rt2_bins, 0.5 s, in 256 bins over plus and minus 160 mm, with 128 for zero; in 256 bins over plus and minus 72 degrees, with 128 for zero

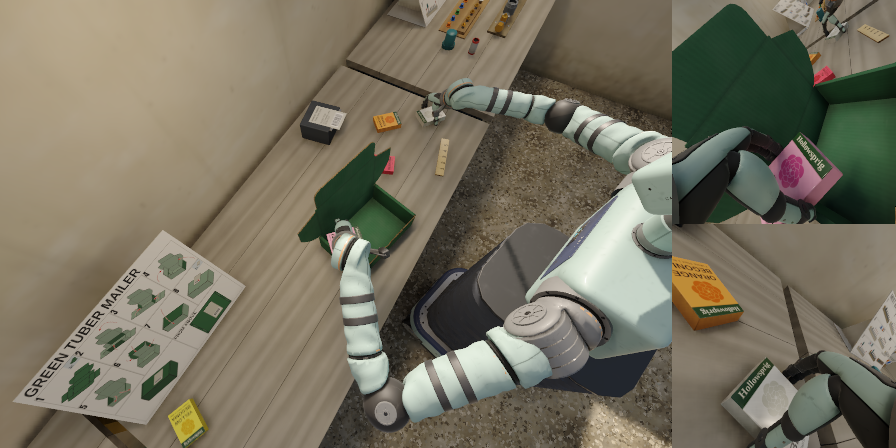R 655 -304 15, 0 0 -100, 92 -40 0, 79, tips 12 -6 105, 18 85 105, 4 85 105. L 491 303 141, 0 0 -100, -87 50 0, 56, tips 13 -6 105, 17 -74 106, 3 -74 105. Base. Camera 273 506 937, 31 -25 -92, -70 -71 -4

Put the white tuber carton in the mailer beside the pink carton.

0 127 128 129 128 128 128 60 128 136 128 128 120 128 128 119 128 128 128 128 128 128 128 125 128 128 128 128 128 128 128 128 128 128 128 128
